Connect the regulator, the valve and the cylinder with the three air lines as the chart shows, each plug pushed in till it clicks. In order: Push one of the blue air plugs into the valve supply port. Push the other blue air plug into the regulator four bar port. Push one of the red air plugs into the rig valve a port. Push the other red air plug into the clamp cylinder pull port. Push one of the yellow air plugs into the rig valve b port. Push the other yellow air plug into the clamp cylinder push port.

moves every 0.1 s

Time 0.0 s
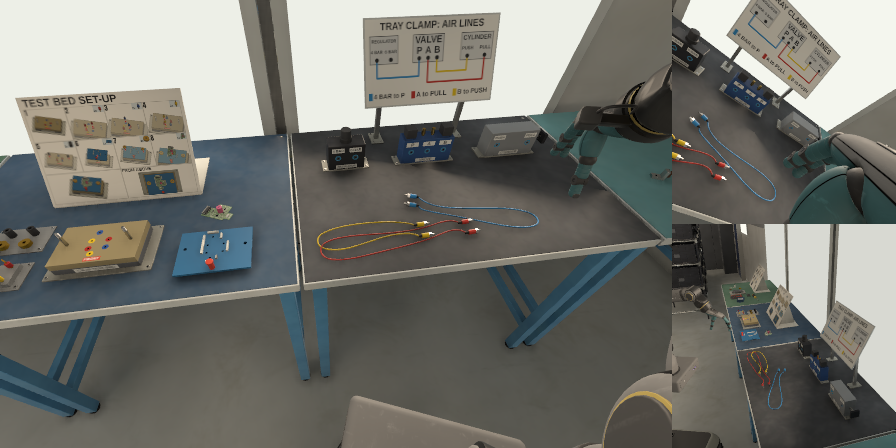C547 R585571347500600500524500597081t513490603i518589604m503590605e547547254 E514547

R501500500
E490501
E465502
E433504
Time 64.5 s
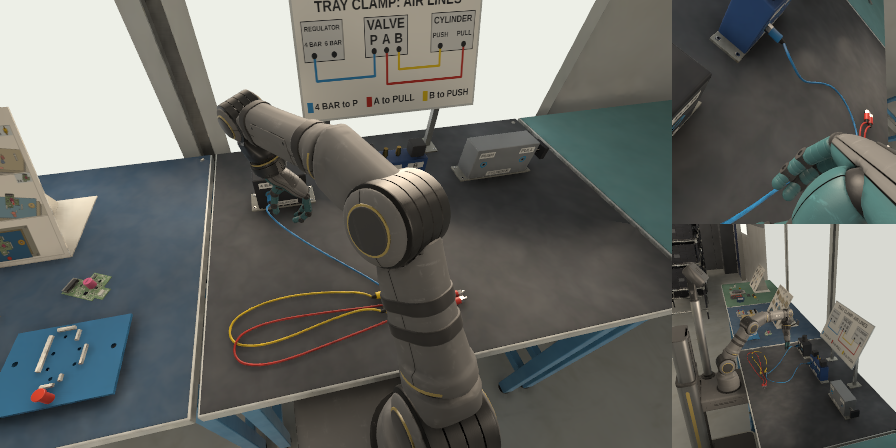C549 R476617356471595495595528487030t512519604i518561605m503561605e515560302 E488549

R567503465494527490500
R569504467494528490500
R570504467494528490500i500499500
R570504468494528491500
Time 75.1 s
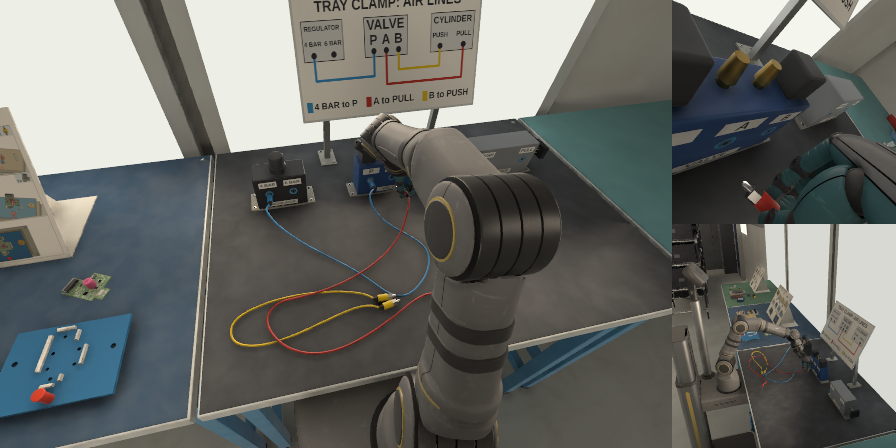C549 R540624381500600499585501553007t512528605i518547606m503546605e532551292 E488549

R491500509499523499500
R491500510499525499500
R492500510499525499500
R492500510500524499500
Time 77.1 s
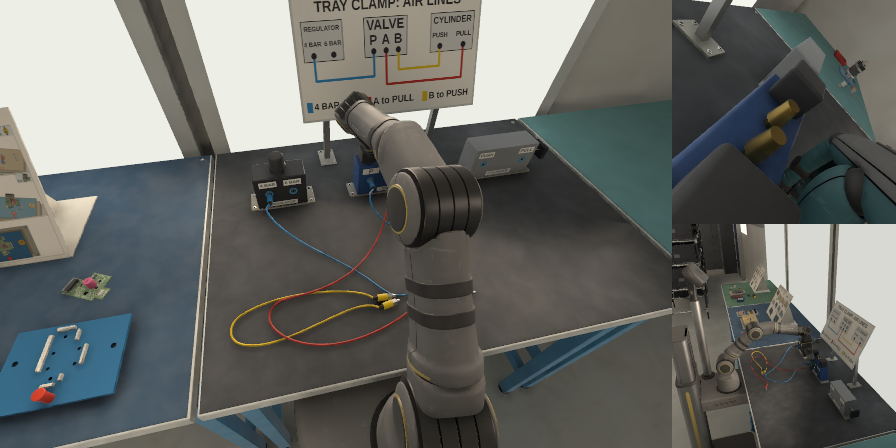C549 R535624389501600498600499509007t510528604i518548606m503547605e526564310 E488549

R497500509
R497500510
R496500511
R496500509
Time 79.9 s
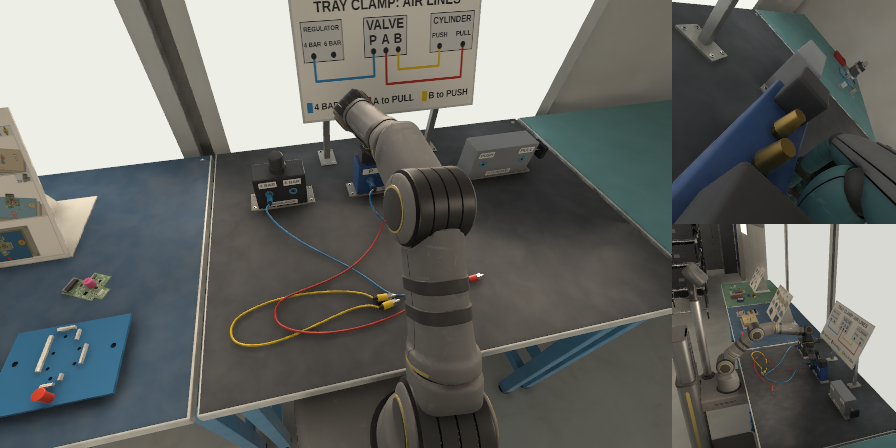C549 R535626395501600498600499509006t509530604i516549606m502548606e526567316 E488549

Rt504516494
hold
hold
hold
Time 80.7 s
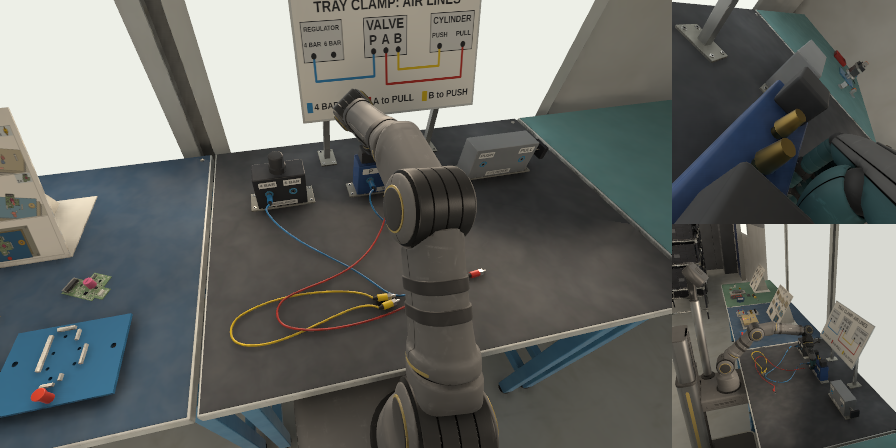C549 R535626395501600498600499509006t509530604i516549606m502548606e526567316 E488549

hold
hold
hold
hold
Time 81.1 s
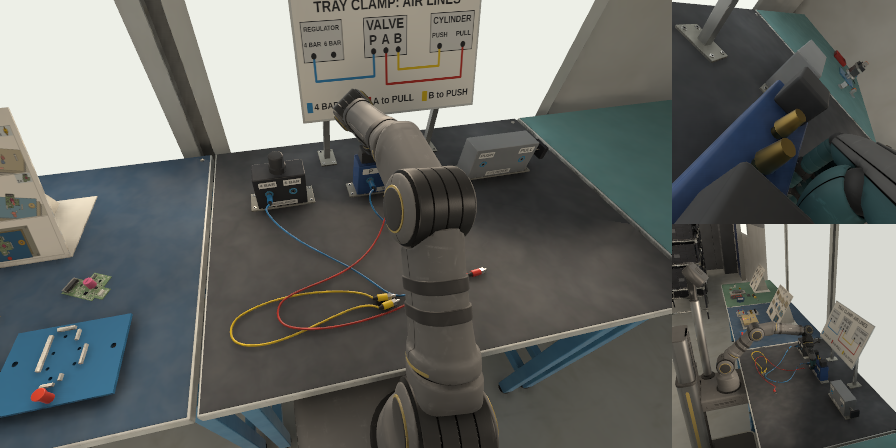C549 R535626395501600498600499509006t509530604i516549606m502548606e526567316 E488549

hold
hold
hold
hold
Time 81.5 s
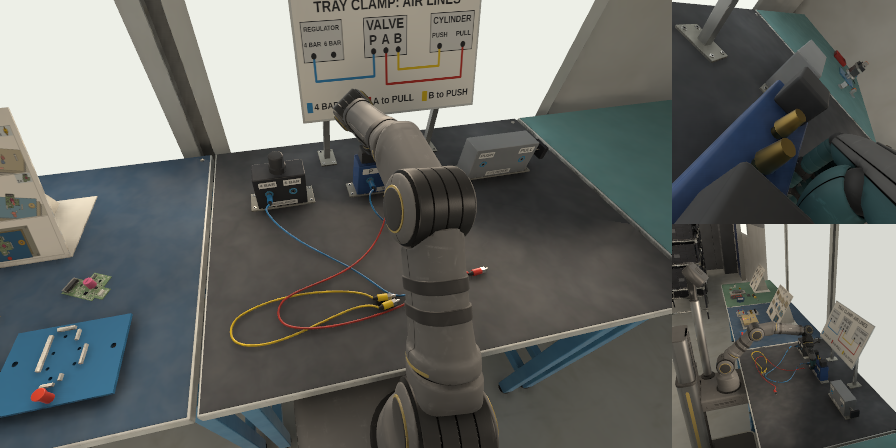C549 R535626395501600498600499509006t509530604i516549606m502548606e526567316 E488549

hold
Rt503515494
hold
hold
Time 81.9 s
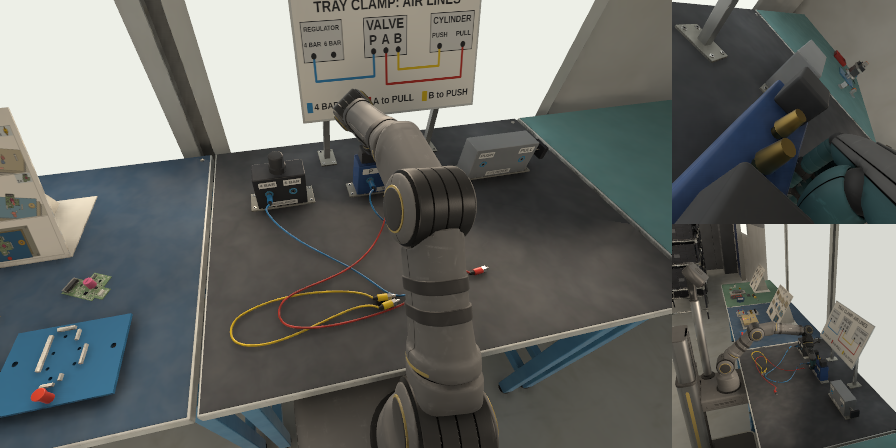C549 R535626395501600498600499509006t508530604i516549606m502548606e526567316 E488549

hold
hold
hold
hold
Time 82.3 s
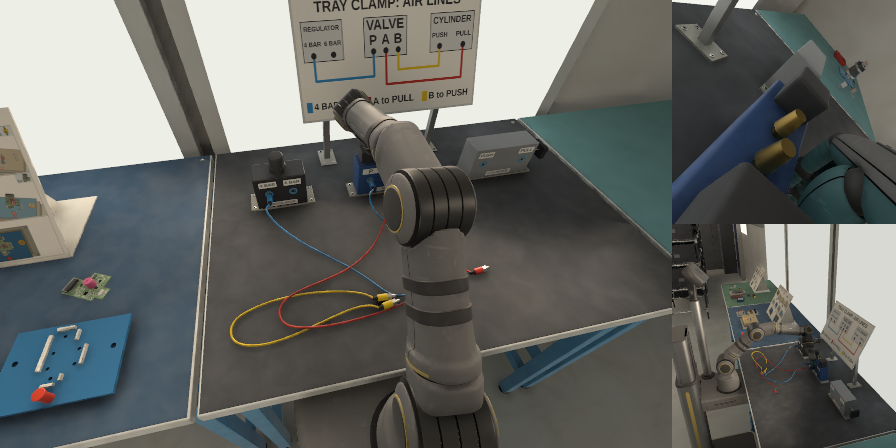C549 R535626395501600498600499509006t508530604i516549606m502548606e526567316 E488549

hold
hold
hold
hold
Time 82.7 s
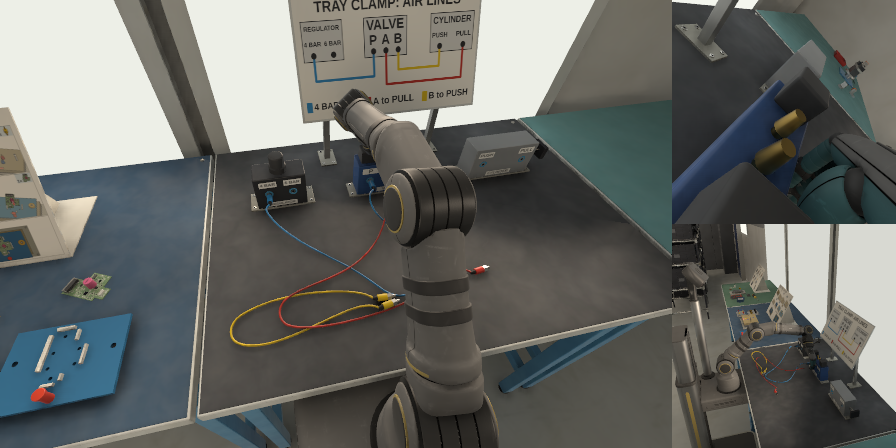C549 R535626395501600498600499509006t508530604i516549606m502548606e526567316 E488549

hold
hold
hold
hold
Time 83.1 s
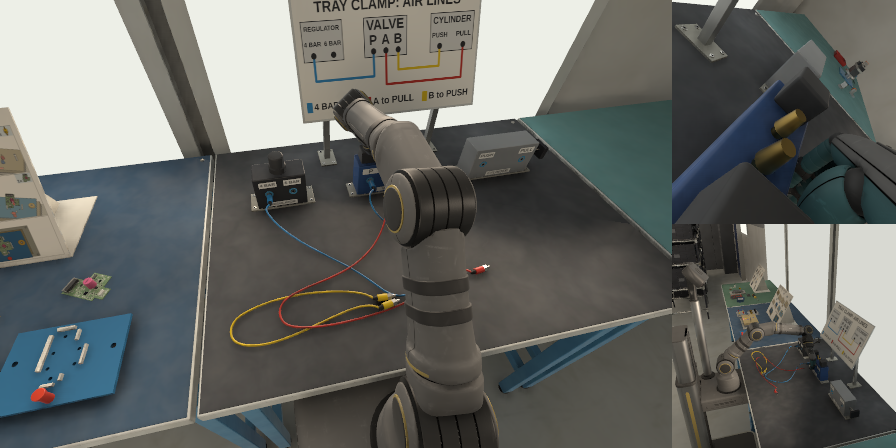C549 R535626395501600498600499509006t508530604i516549606m502548606e526567316 E488549

hold
hold
hold
R498501502t502510498i500490497m501495498
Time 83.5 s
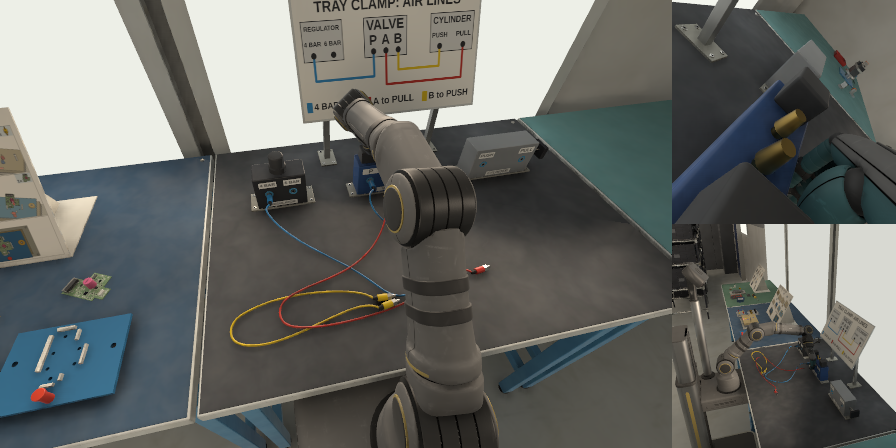C549 R535626395501600498600499509006t508530604i516549606m502548606e526567316 E488549

R498501501t500502499i500498499m500499499
R498501500t500499500i500501500m500501500
R498501499t500499500i500501500m500501500
R499500499t500498500i500501500m500501500
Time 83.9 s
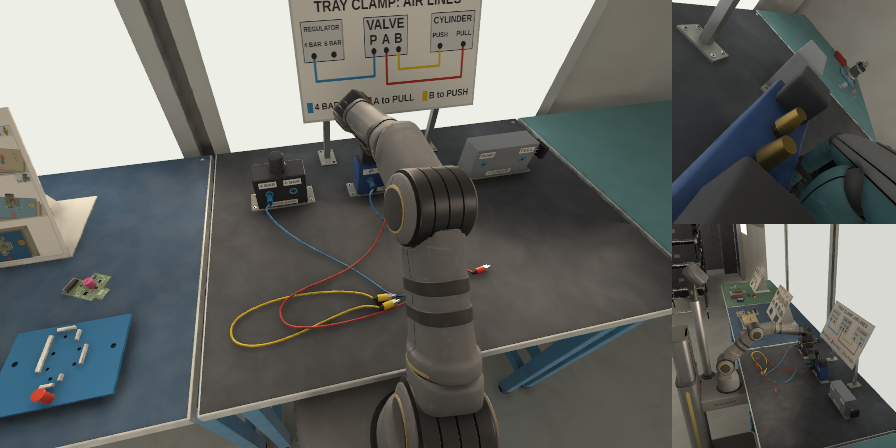C549 R534624390501600498600499509010t508529604i516552607m502551606e526565311 E488549

R499498498t500497500i500501500m500502500
R501490495t501493500i500507499m500507499
R502481488500501500500t503490501i500511498m500511499
R506478474500506500500t504493500i501509498m501509499
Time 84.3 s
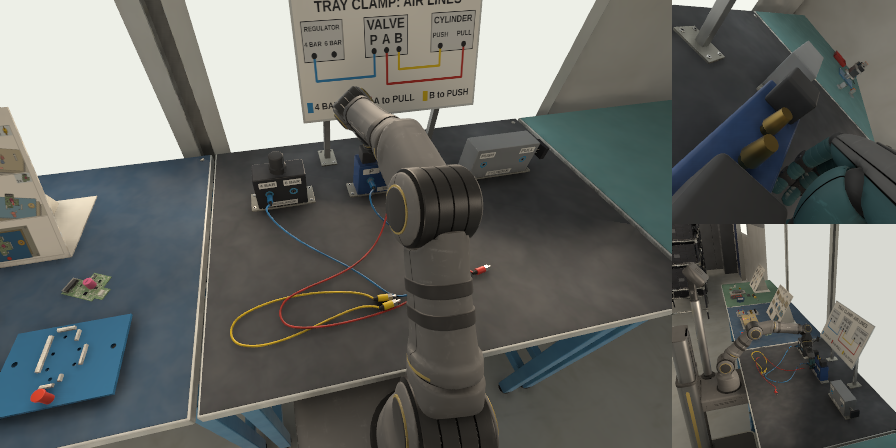C549 R534620388501600498600499509027t510521604i516560605m502559605e526563309 E488549

R510481460500512500500t503496500i501504499m501503499
R518489449500521500500i501500500m501500500
R525496443500528500500m501499500
R534501442500536499500i500499500
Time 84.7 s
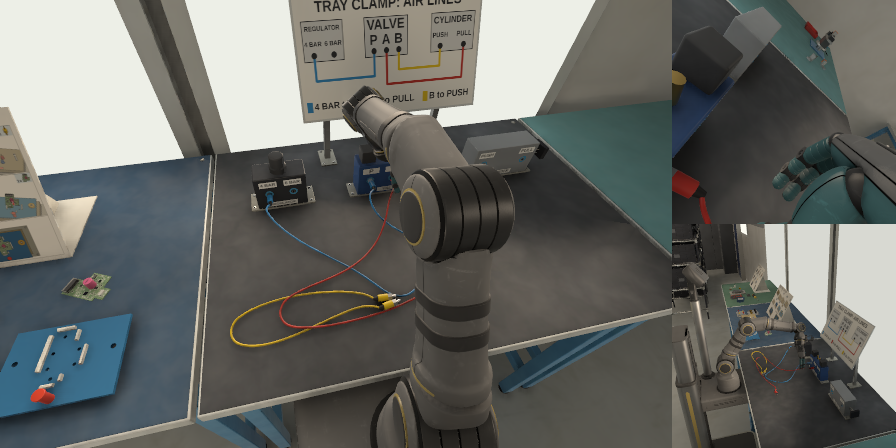C549 R540617373500600499599499487030t512519604i517561605m503561605e528556300 E488549

R540505444500540499500
R544507445500543499500t501500500
R545508446500544500500
R546508446500545500500
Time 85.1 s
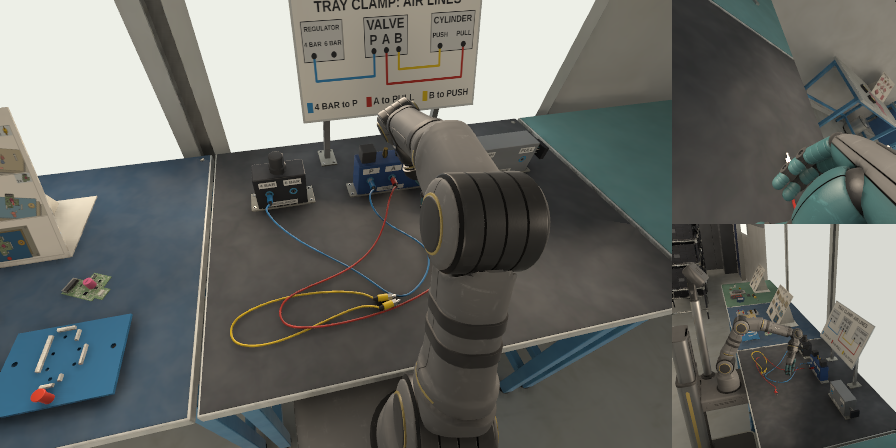C549 R553619355500600500583499444030t513518604i517561605m504561605e531552293 E488549

R545508447500545500500
R543507450500542500500
R538506455500538500500
R530505465500530500500
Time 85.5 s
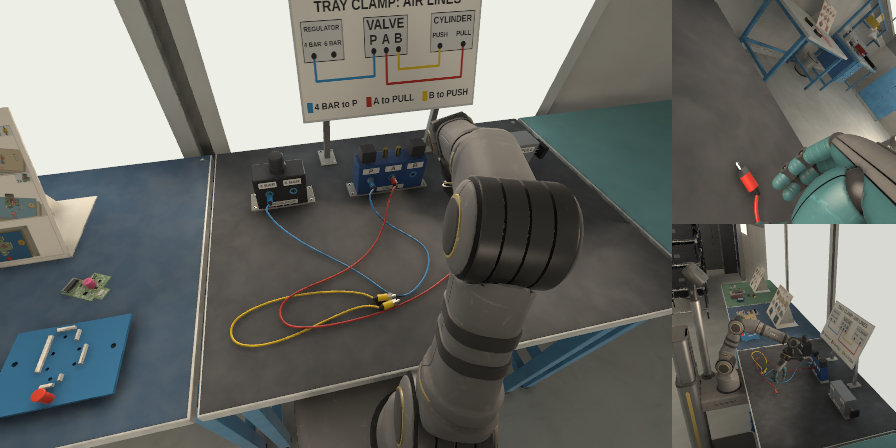C549 R566621340500600500550500414030t513518604i517561605m504561605e534550289 E488549

R522504474500522500500
R515503483499514500500
R510502489499509500500
R506501494
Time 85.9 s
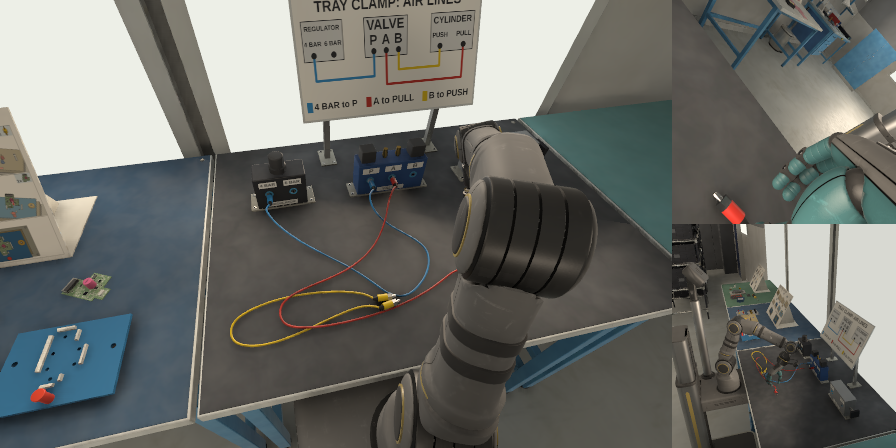C549 R571622334500600500535500406030t513518604i517561605m504561605e536550288 E488549

hold
R501500499500501500500
hold
hold
R500511501500498500500
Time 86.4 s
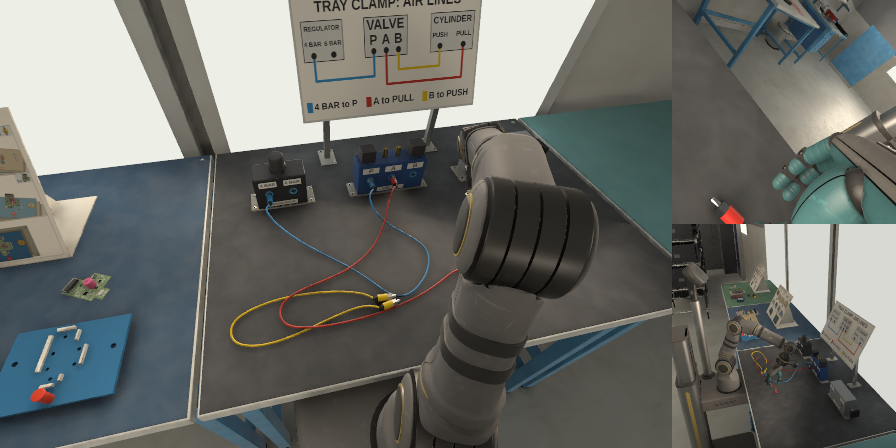C549 R571622333500600500534500406030t513518604i517561605m504561605e536550287 E488549

R500521502500497500500
R500528502500496500500
R500527502
R500523501e505504507
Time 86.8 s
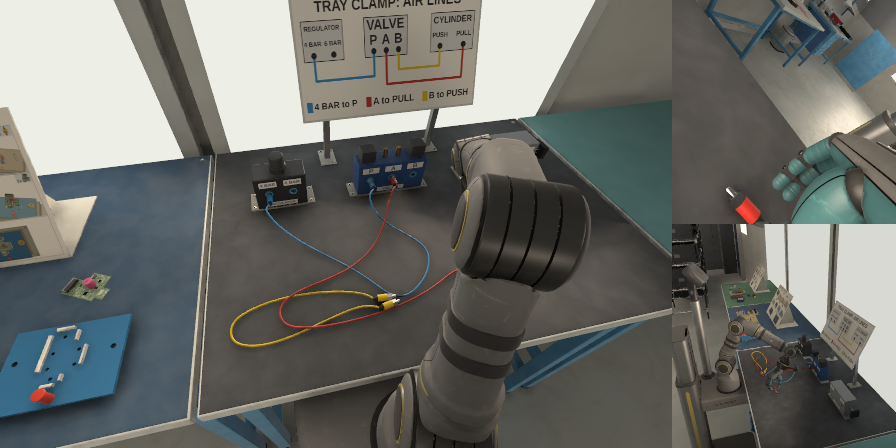C549 R571630334500600500537500407030t513518604i517561605m504561605e537551290 E488549

R500519501
R501512501
hold
hold
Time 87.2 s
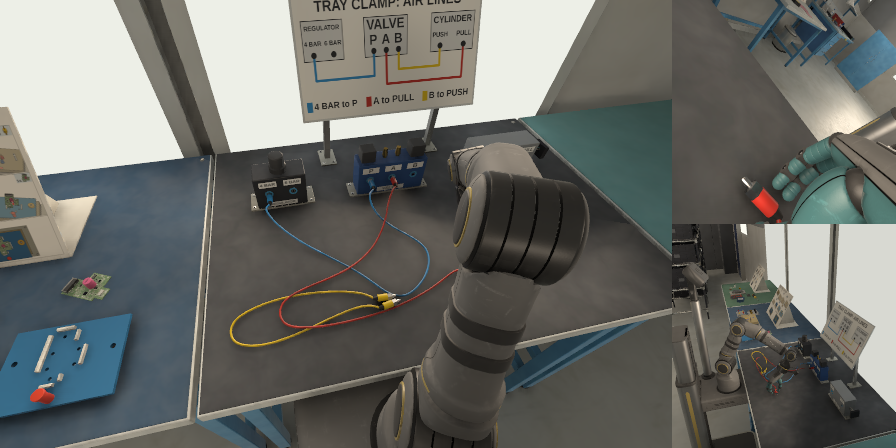C549 R572637338500600500537500407030t513518604i517561605m504561605e538554296 E488549

hold
R500500500
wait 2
R501500501t500502500i500499500m500498500
R502500501t500504500i500496500m500495500
hold
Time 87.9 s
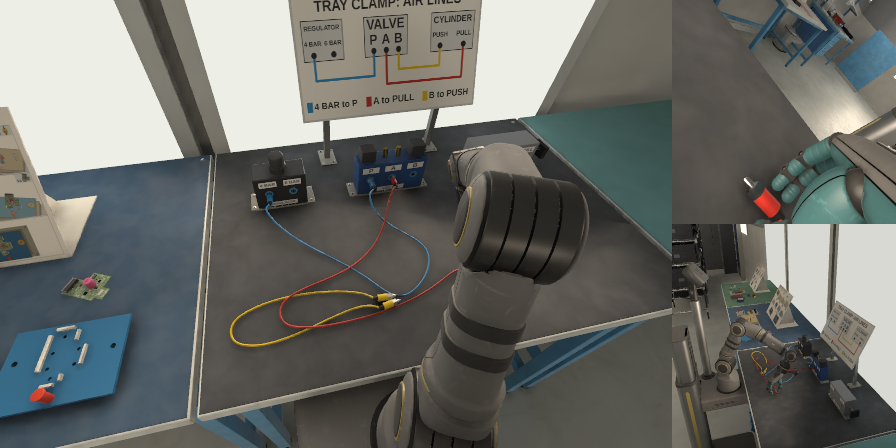C549 R572635334500600500537500407025t513521604i517559605m504558605e538551292 E488549

Rt500504500i500497500m500495500
Rt500503500i500497500m500495500
Rt500503500i500497500m500495500
Rt500503500i500497500m500495500
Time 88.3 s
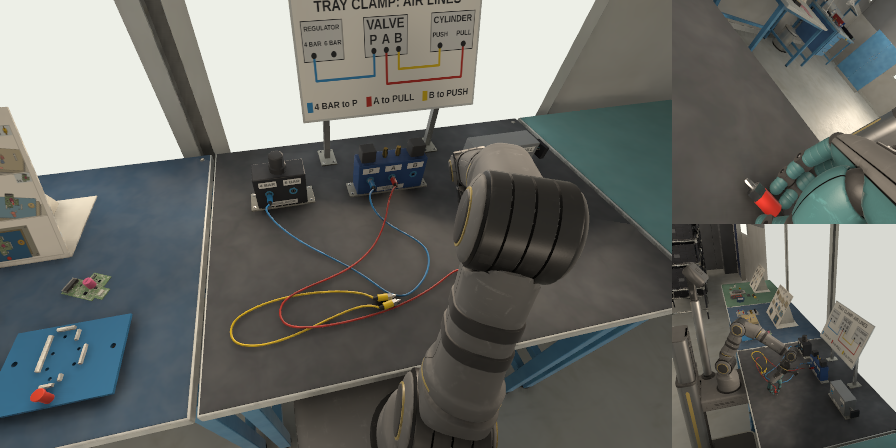C549 R572635334500600500537500407017t513524604i517555605m504552605e538551292 E488549

Rt500503500i500497500m500495500
Rt500503500i500496500m500495500
Rt500504500m500495500
Rt499502500i500496500m500499500
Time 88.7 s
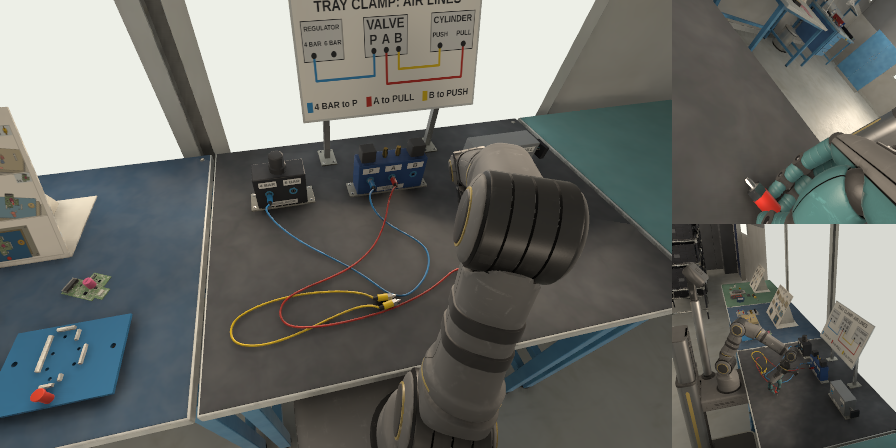C549 R572635334500600500537500407010t513527605i517551605m503547606e538551292 E488549

Rt499499500i500496500
Ri500496500
R500499501500499500500t500507498i500498499m500497498
R500492500500495500500t501514496i500496498m500495498
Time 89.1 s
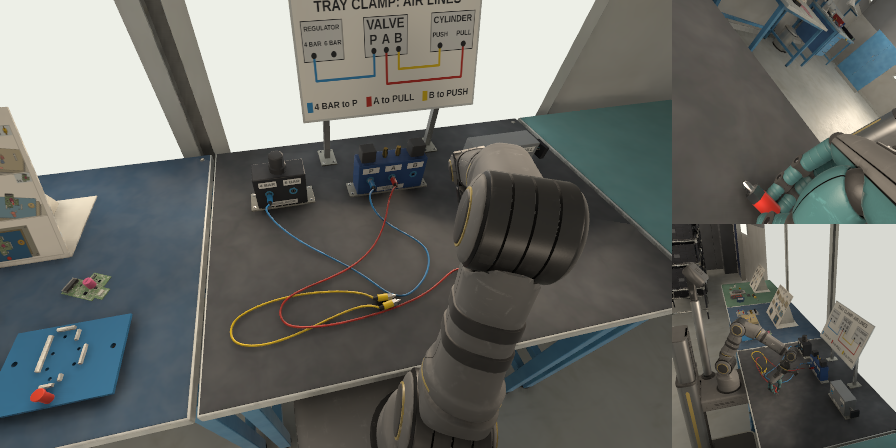C549 R572634334500600500538500407009t513527604i517549605m503547605e538551292 E488549

R500483500500491500500t502519494i500493497m500494498
R500474500500485500500t502514495i500493497
R499467500500480500500t501510497i500494498
R496460500500473500500
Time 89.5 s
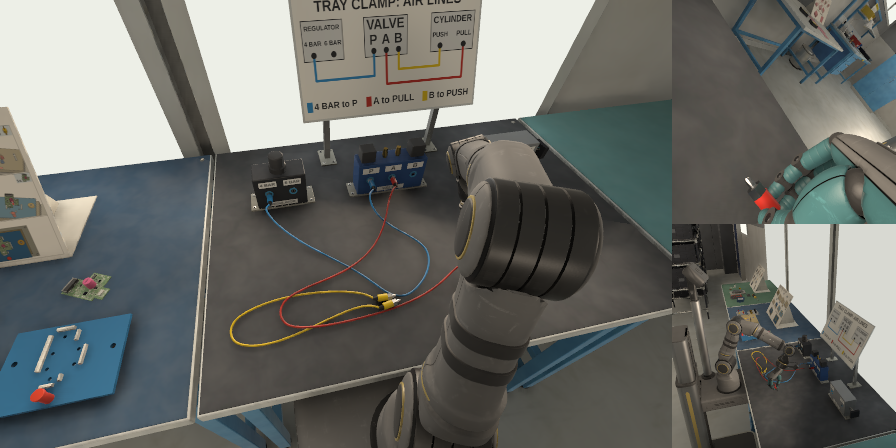C549 R572629338500600500552500415007t513529604i518549605m503546606e537552291 E488549

R494454499500468500500m501495498
R492449498500463500500t501511497
R491445498500459500500t501513495i499493497m500495497
R490443498500457500500t501515495i499492497m500494497
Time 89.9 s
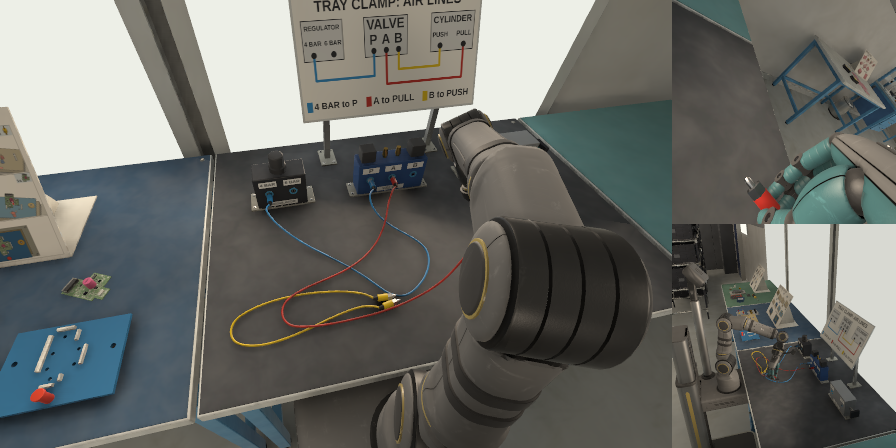C549 R569610334500600501582501443007t514529604i518549605m503546605e533546273 E488549

R490443500500457499500i499491497
R489446505499457499500
R488450514499457499500
R486457529499457500500
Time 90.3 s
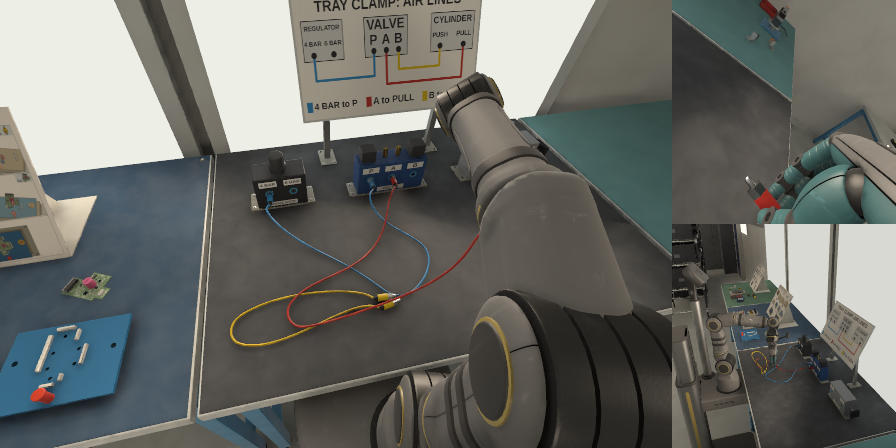C549 R568593340500600500599500488007t514529604i517549605m503546605e534545263 E488549

R484463543500457500500t500513496i500493497
R482470556500459500500t500511497i500494498m500495498
R482475562500461500500t500513495i500493497
R483480560500465500500t500515495i500492497
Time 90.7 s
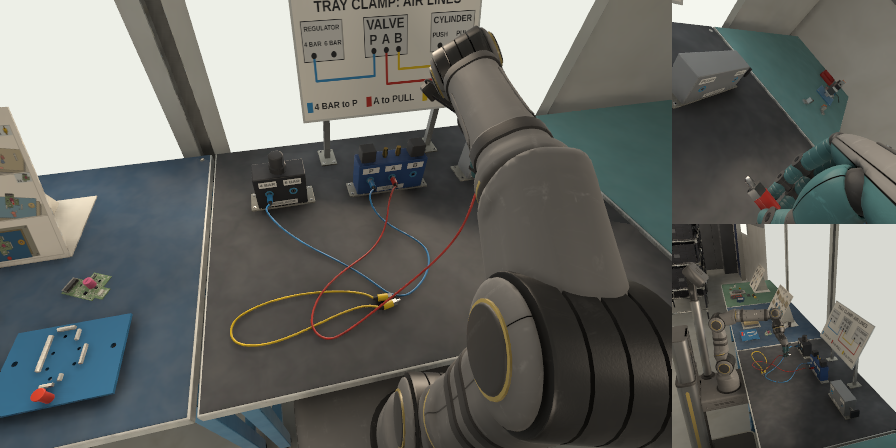C549 R562583356500600499595500532007t514529604i517549605m503546605e534545267 E488549

R485484553501470500500t500515494i500491497m501494497
R489489540501478500500
R493493528501485500500
R496496516
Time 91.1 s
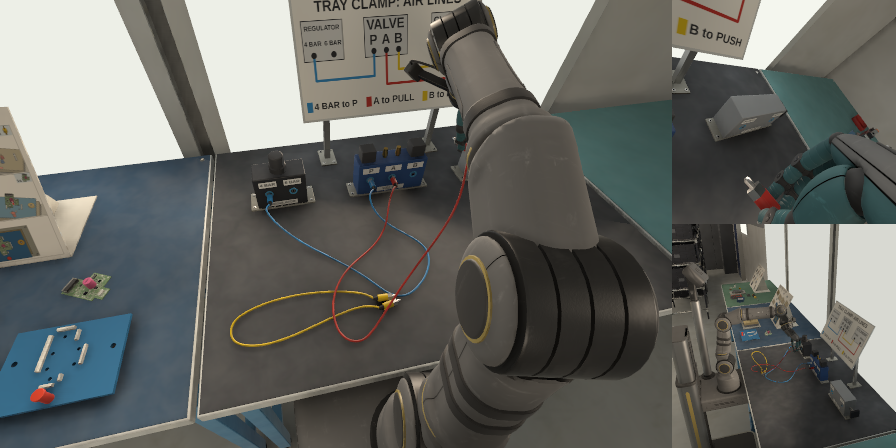C549 R558579369500600500584500554007t513529604i518549605m504546605e534545275 E488549

Rt500510497i499495498m500495498
hold
R500500501500499500500
hold
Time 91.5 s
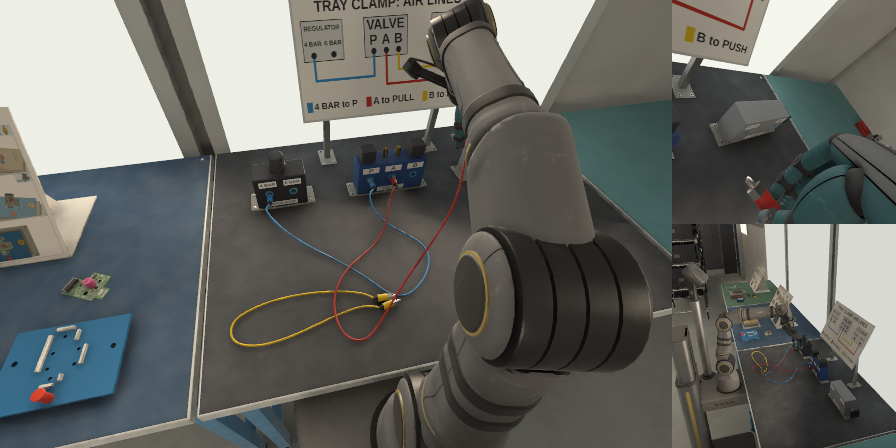C549 R558579370500600500583500556007t513528604i517549605m503546606e534545276 E488549

hold
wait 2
B500497500
B499488500
B498475500
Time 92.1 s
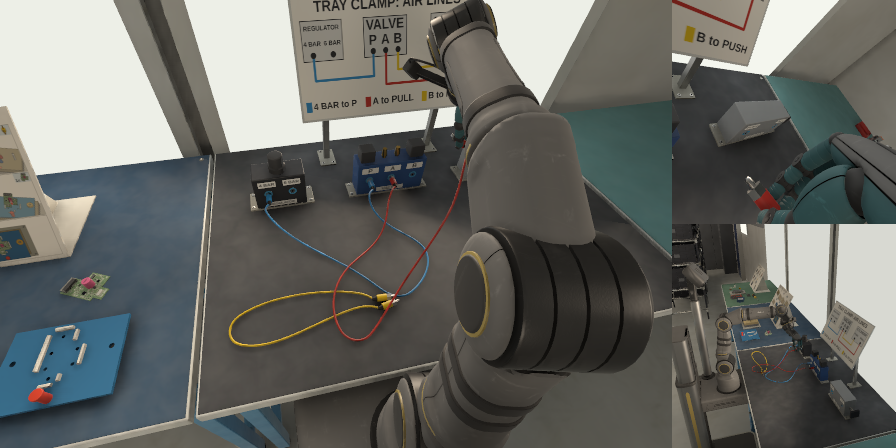C548 R559579372501600500583499556007t513528604i517549605m503546606e536546278 E488549

R504500501500500501500 B497462499
B496451499
B495443499
B494437500
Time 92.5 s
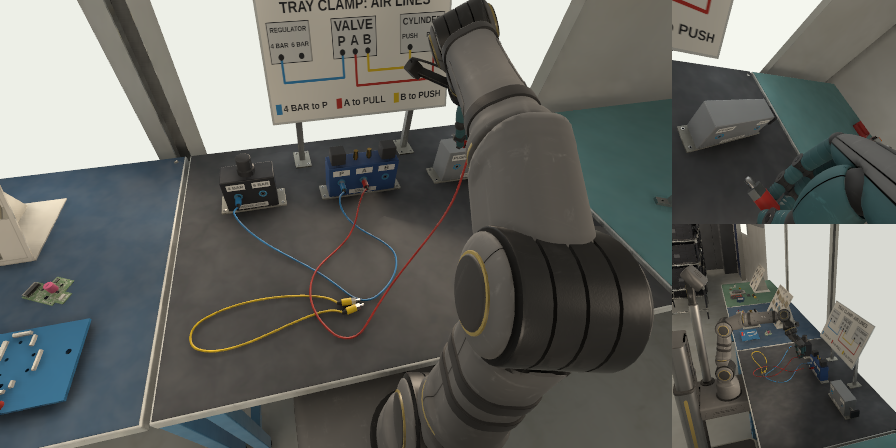C549 R561580369500600500584500555007t513528604i517549605m503546606e537546275 E488549

B494435500
B494435499
B495439499
B496446499
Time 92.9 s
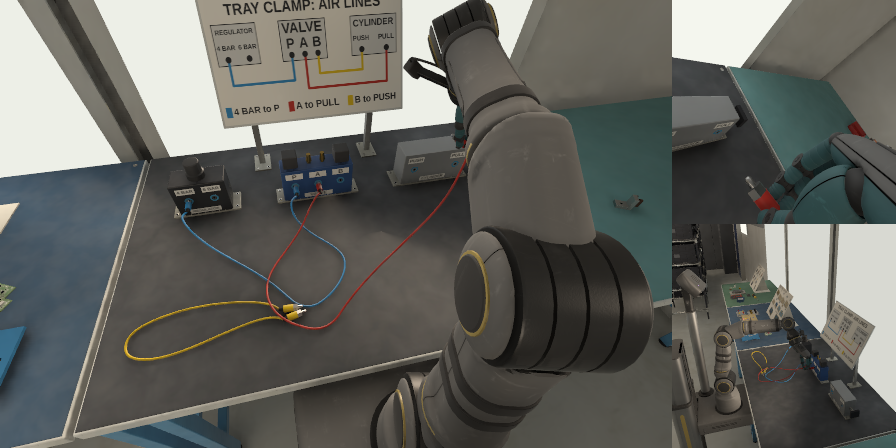C549 R563576368500600500583500555007t513528604i517549605m503546606e538542274 E488549

B496456500
B497468500
B498481500
hold
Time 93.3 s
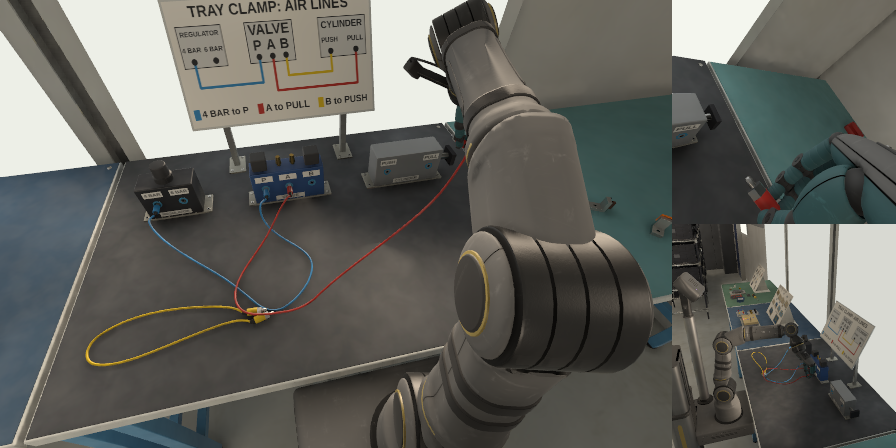C549 R555583368499600500583500556007t513528604i517549605m503546606e531550274 E488549

hold
hold
hold
hold
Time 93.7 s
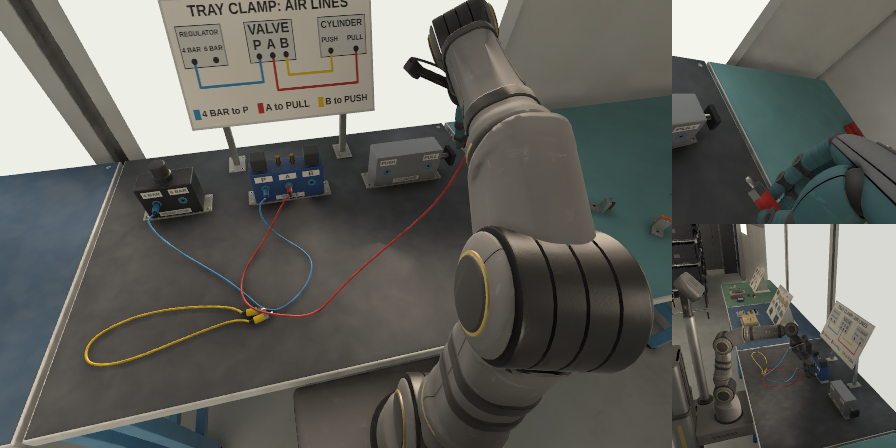C549 R561583369500600500583500556007t513528604i517549605m503546606e537549275 E488549

hold
hold
hold
hold
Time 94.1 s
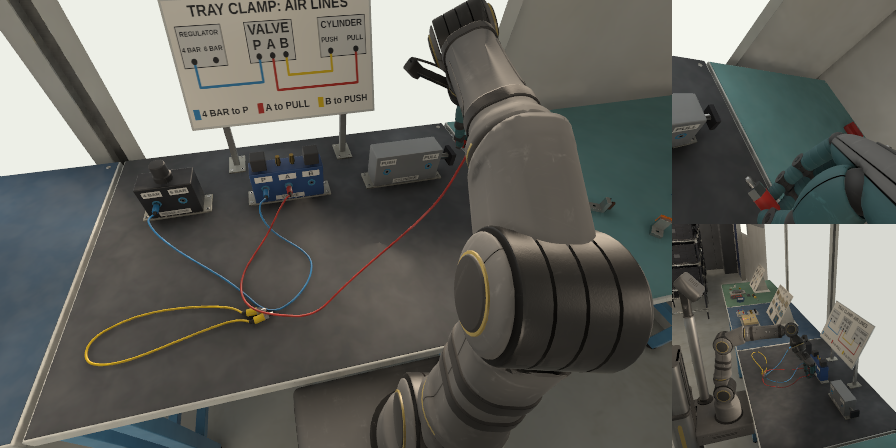C549 R561583369500600500583500556007t513528604i517549605m503546606e537549275 E488549

hold
R502509505500499500500
R504519511499498500500
R507534520499496500500
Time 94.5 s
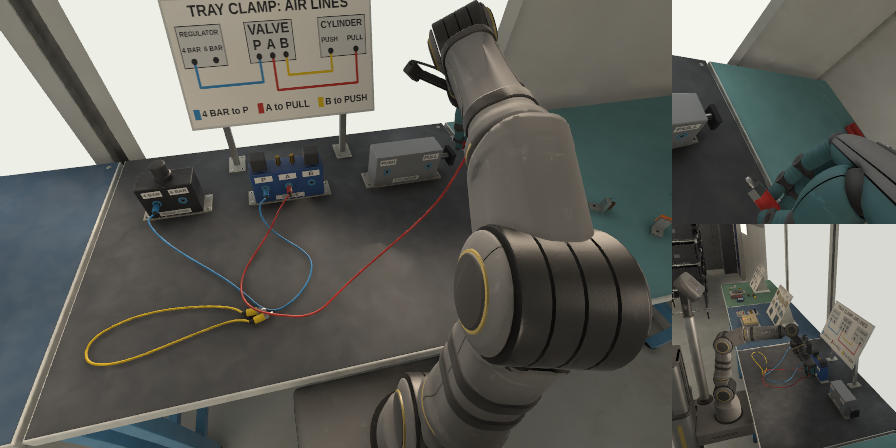C549 R561585371500600500583500556007t513528604i517549605m503546606e537549276 E488549

R509545527499494500500
R510553531499493499500t499511497m501495497
R511557533499492499500t499512496i500494498
R512558534499492499500t499514495i500493497m500494496
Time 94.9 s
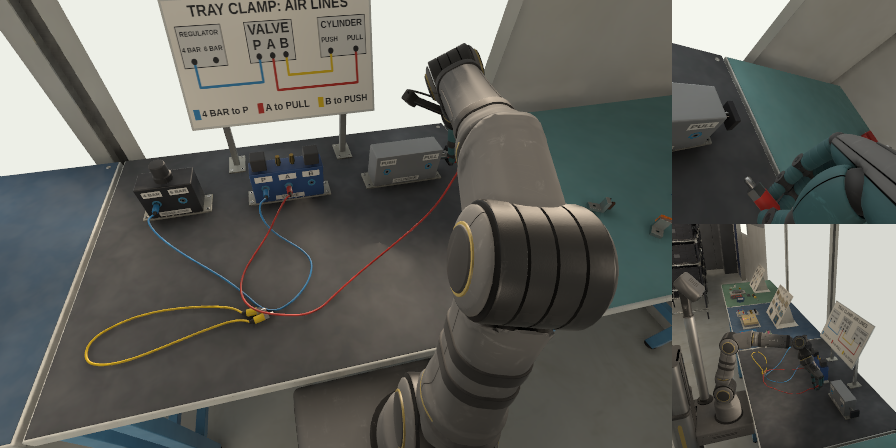C549 R564600379500600498579501562007t513528604i517549605m504546605e537550284 E488549

R512559534499492500500t499515495i500492497
R511558533499492500500
R510554531499493500500
R509544525499494500500
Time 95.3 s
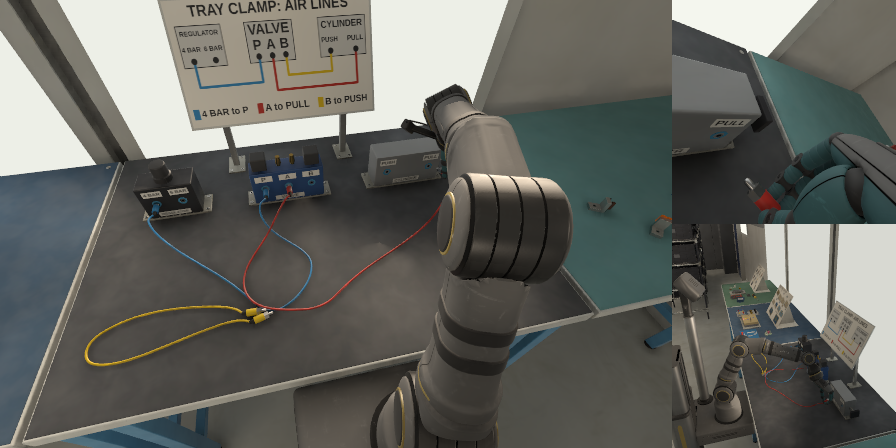C549 R568618390501600496573502568007t513528604i517549605m503546605e539554296 E488549

R507532518
R504519510500497500500
Rt500513496i500494498m501494498
Rt500510497i500495499m501495498
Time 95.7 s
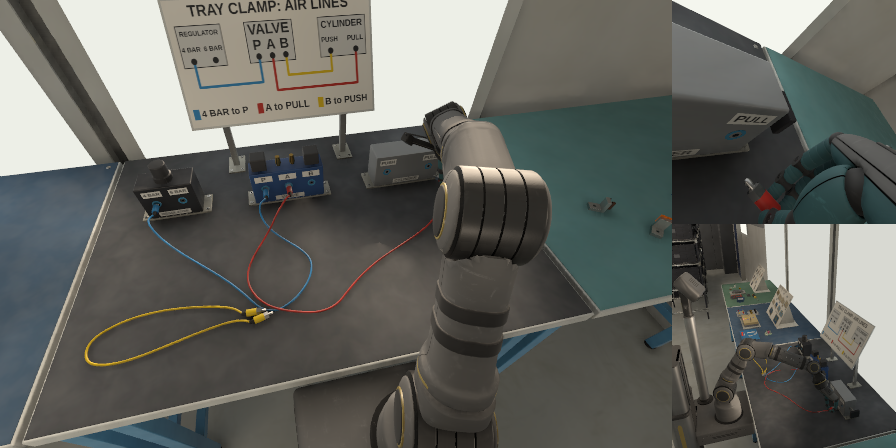C549 R563627393501600496570502571007t513528604i518549605m503546605e534558300 E488549

hold
hold
hold
hold
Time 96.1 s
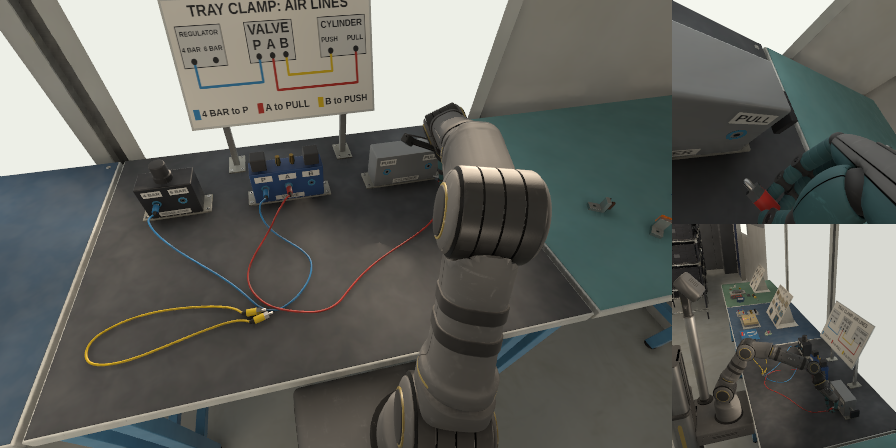C549 R569627394501600496570502571007t513528604i518549605m504546605e540557301 E488549

hold
R499499502500503499500
R498499503500507499500
R496499505500513499500
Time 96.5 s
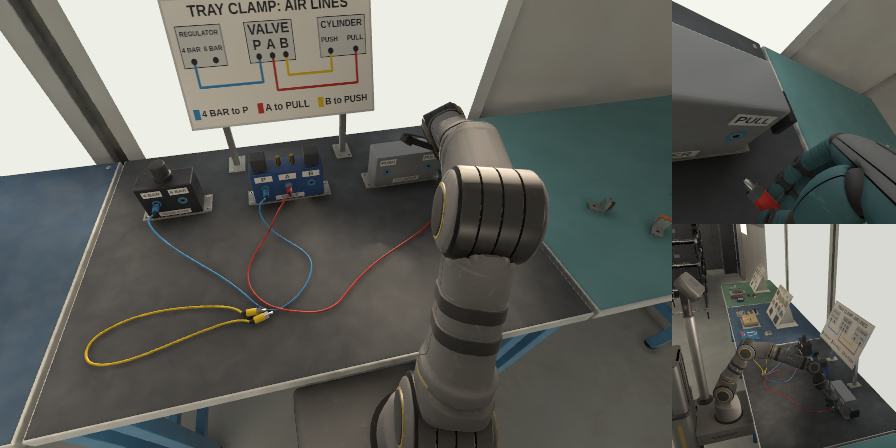C549 R563627393502600496572502570007t513528604i518549605m504546605e534559300 E488549

R495500507500518499500
R494500508500521499500
R493500508500523499500
R493500508500523499500
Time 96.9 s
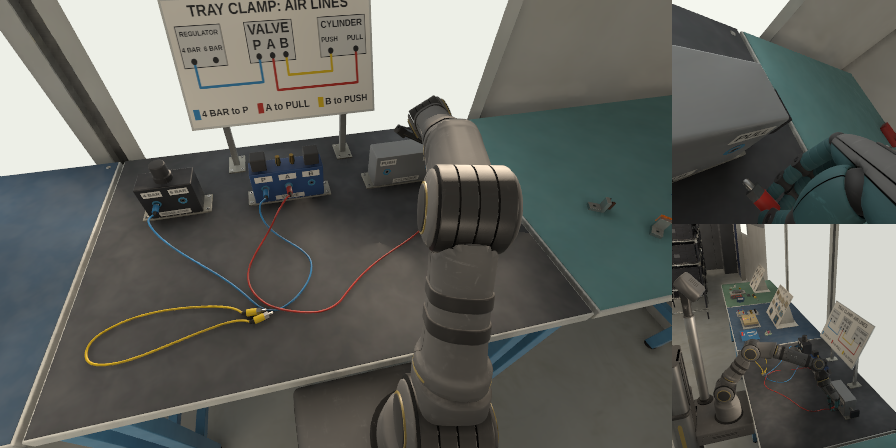C549 R567626397501600496585501553007t513528604i518549605m504546605e537561307 E488549

R493500508500523498500
R493500508499522498500
R494500508499520498500
R494500509500514499500
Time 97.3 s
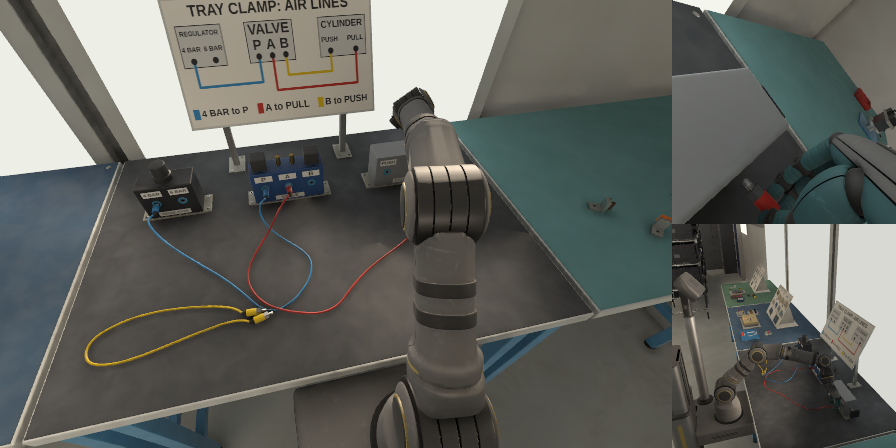C549 R565626399502600495595500530007t513528604i518549605m504546605e534567314 E488549

R496500510500508500500
R498500510
R498500510500501500500
R499500507t501511497i499495498
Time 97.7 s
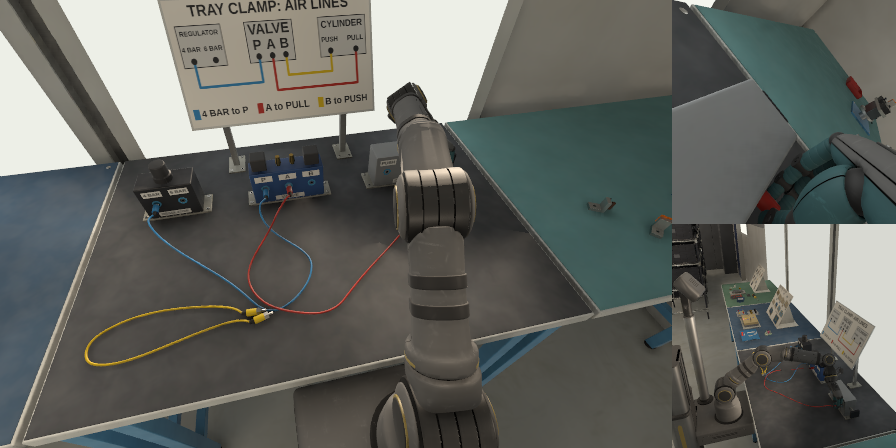C549 R564626402502600494597500523007t513528604i518549605m504546605e533572318 E488549

Rt501512496i499494497
Rt502513495i500493497
Rt502515495i500492497m500494497
Rm500493497
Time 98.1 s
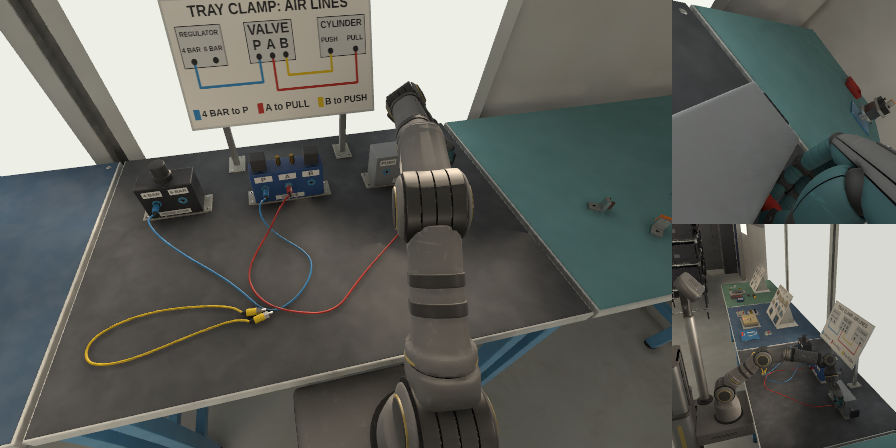C549 R558627402502600494597500524007t512528604i517549605m503546605e528573317 E488549

Rt503515495
R499499503500501500500
R498499503500503500500
R498499504501504500500
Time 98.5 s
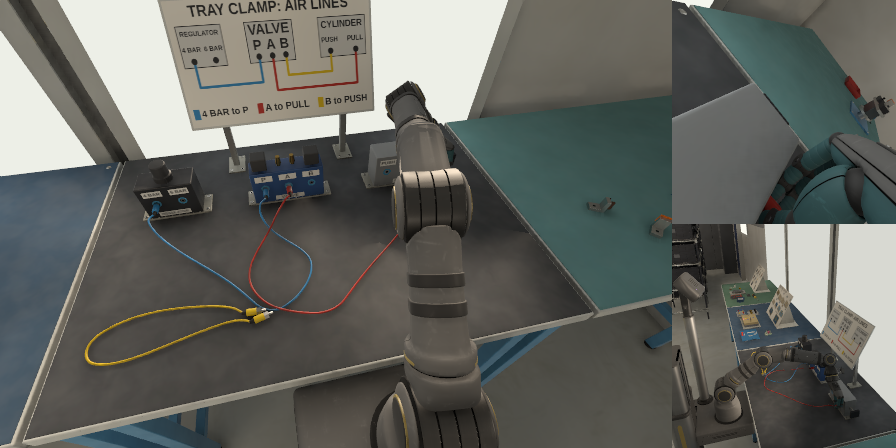C549 R564626403502600494598499522007t512528604i517549605m503546605e533573319 E488549

R497500505
R497500506501502500500
R497500508
R497501509
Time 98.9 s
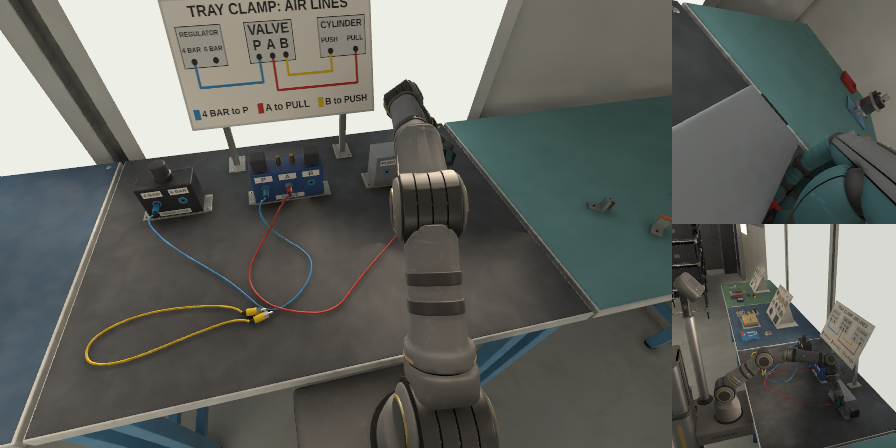C549 R559624403502600494598499518007t512529604i517549605m502546605e528572320 E488549

R496501511
R496501510
R496501508m502492495
R496500505
